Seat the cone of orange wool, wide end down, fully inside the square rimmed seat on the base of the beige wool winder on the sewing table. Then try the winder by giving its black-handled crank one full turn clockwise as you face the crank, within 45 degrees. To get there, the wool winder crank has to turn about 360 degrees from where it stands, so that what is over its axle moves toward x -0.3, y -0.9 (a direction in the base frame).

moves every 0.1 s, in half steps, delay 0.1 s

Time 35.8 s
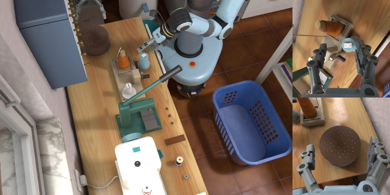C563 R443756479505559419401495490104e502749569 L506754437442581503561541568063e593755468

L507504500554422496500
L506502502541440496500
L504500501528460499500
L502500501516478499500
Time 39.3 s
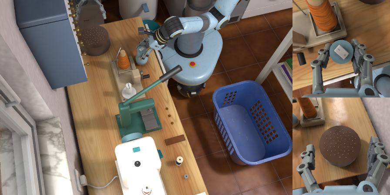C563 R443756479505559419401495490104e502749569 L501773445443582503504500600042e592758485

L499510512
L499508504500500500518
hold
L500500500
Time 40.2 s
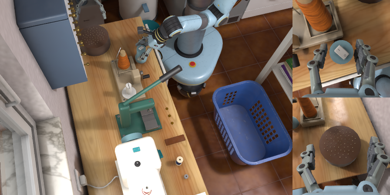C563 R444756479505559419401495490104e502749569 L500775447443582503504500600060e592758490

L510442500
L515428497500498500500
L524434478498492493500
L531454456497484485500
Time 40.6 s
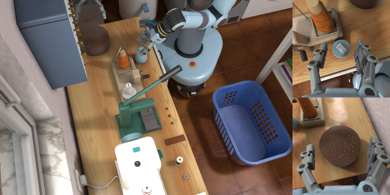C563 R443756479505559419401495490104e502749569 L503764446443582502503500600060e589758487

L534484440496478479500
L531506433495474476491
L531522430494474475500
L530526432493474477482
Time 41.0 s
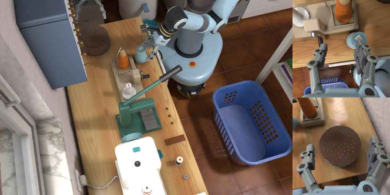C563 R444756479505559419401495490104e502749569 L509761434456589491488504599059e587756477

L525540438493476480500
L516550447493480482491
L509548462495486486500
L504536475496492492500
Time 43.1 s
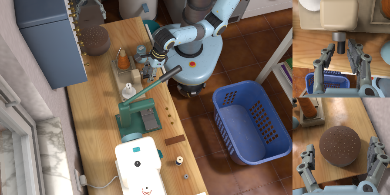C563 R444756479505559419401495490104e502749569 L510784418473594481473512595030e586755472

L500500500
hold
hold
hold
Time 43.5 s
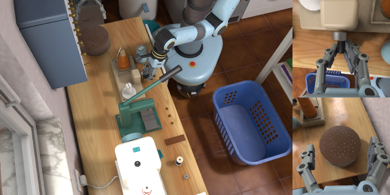C563 R444756479505559419401495490104e502749569 L510784418473594481473512596013e586755472

L500500497
L502500491500498500504
L505500484
L505500476
L508496473
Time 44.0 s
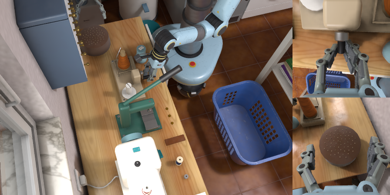C563 R443756479505559419401495490104e502749569 L510784417473595481473512596013e587755471

L509490469
L508484470
L507476475
L505468484
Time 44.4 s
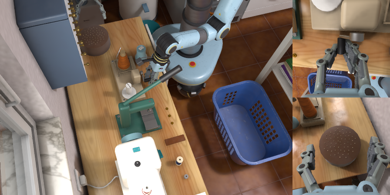C563 R443756479505559419401495490104e502749569 L512783412474595481473511596011e588754465

L504462488499500502500
L502460494
L500460500
L498462506
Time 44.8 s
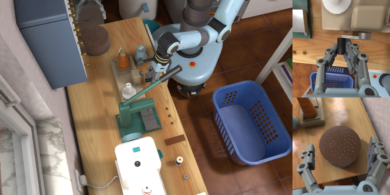C563 R443756479505559419401495490104e502749569 L513777408474595481473512595011e588752461

L497464510
L495464516
L494464521
L495468524
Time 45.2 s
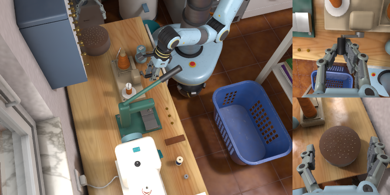C563 R443756479505559419401495490104e502749569 L512770410474595481473512596009e586751461

L492472527
L491476531
L492480534
L489484537
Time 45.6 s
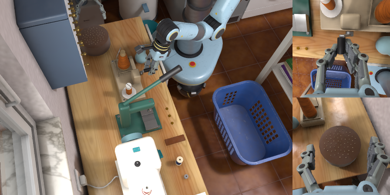C563 R443757479505559419401495490104e502749569 L511765415474595481473512595011e582751465

L491490538
L491496538
L490502540
L491510538
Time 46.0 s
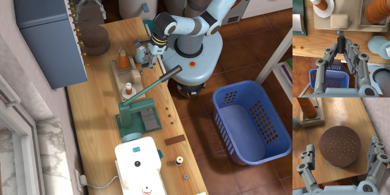C563 R443757479505559419401495490104e502749569 L509764421474595480472513595013e578752472

L491518531
L492526527
L493534522
L496538515502500501500
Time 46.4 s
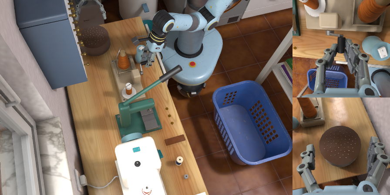C563 R444756479505559419401495490104e502749569 L507768426474594479472513595014e577753479

L498540509499500502500
L500542500497500500500
L502542494494500498500
L504538485492500497500
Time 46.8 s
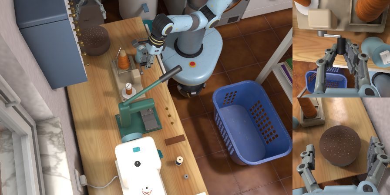C563 R443756480505559419401495490104e502749569 L507775428473594478472514595010e580755483

L507532478491498495500
R500498500 L509526475490500497500
L512522469490498497500
R501500498 L512514471
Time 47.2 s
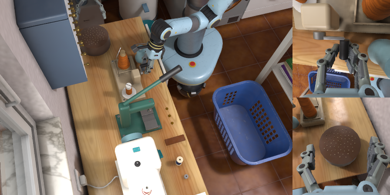C563 R443756480505559419401495490104e502749569 L507782425475593473473520594008e582755484

R501500498 L501498498500500500500
R501498498
L499490504
R500498503 L500496500
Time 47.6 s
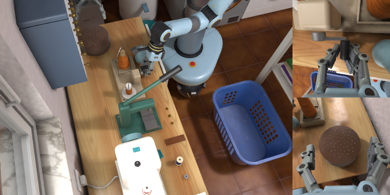C563 R443756479505559419401495490104e502749569 L508784424476593472474522594005e582756484

hold
L500500500500500500500
hold
hold
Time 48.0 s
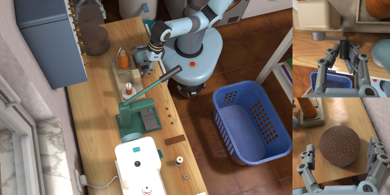C563 R443756479505559419401495490104e502749569 L508784424476593472474522594005e582755485

L501498498
hold
L500500500
hold
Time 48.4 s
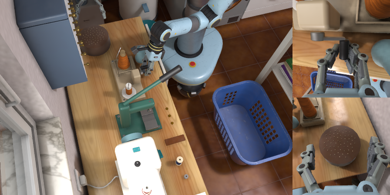C563 R443756480505559419401495490104e502749569 L508784424476593472475522594006e582755485

L500498500500500500500
hold
L501498498500500500526
hold
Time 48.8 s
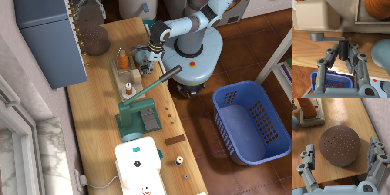C563 R443756479505559419401495490104e502749569 L507784424476593472475522594007e582755485

hold
hold
hold
hold
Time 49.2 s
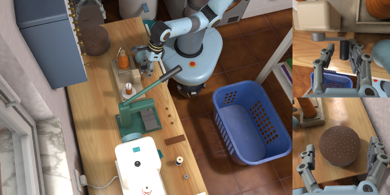C563 R443756479505559419401495490104e502749569 L508784424476593472475522594033e582755485

hold
L500494503508500503500
L501484506515498507500
L501476506524498508500
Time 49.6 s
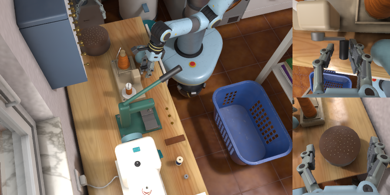C563 R443756479505559419401495490104e502749569 L507783425475593475474519595033e582755484

L498474509531498509500
L498474509534500511500
L498474509533500510500
L500478507527500508500
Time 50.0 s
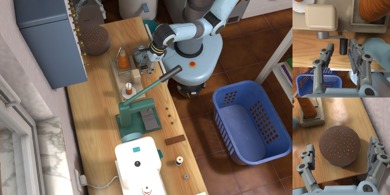C563 R443756479505559419401495490104e502749569 L507778426469595494472497596033e584755473

L498484506519500505500
L500492503510500503500
hold
L502498501
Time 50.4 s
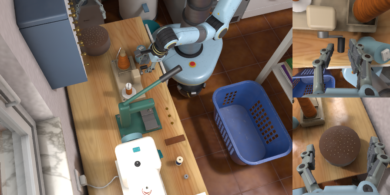C563 R443756479505559419401495490104e502749569 L507776427466594504472486595033e586753466

L502500501500500500475
hold
L500498500
hold
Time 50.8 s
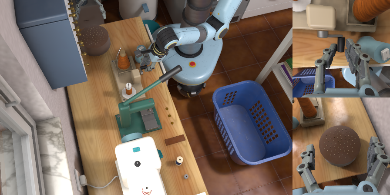C563 R443756479505559419401495490104e502749569 L507776427466594504472486595016e586753466

hold
L500502500497500500500
L501508496491500498500
L502516491485500496500
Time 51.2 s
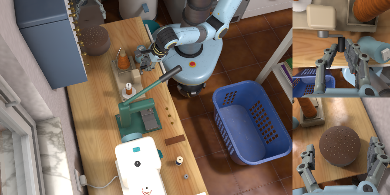C563 R443756479505559419401495490104e502749569 L507776427466594503472487595016e586753466

L504524485482500494500
R500500500 L505526481478498493500
L507526475475498493500
L506524472475498493500
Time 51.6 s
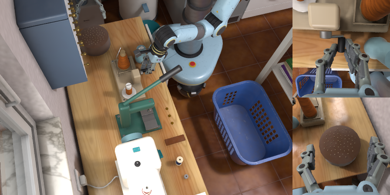C563 R443756480505559419401495490104e502749569 L508780424470595490472501596016e586754471

L508520470476498492500
L506514472478496493500
L507510475482496494500
L503506482488498496500
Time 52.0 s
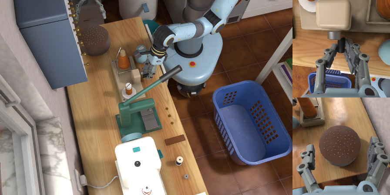C563 R443756480505559419401495490104e502749569 L509783419474593475473518595015e585755476

hold
hold
hold
L500500500500500500500
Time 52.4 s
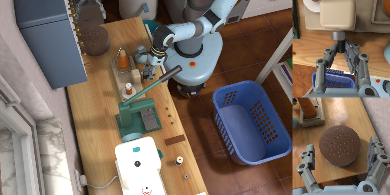C563 R443756480505559419401495490104e502749569 L510783418475593472474522594014e585755477

hold
hold
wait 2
L500500500500498500521
hold
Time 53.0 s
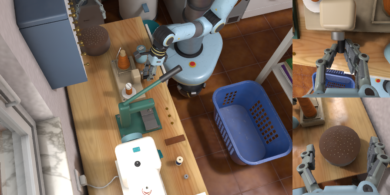C563 R443756480505559419401495490104e502749569 L510783418475593472474522594014e585756477

hold
hold
hold
hold
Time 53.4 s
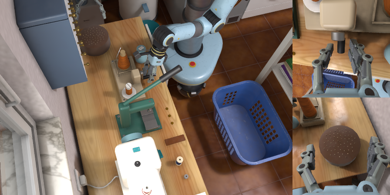C563 R443756480505559419401495490104e502749569 L510783417476593472473522594036e585755477

L503494502
L510484507500498500500
L519464512500500503500
L529442518502504507500
L538432516506510512511
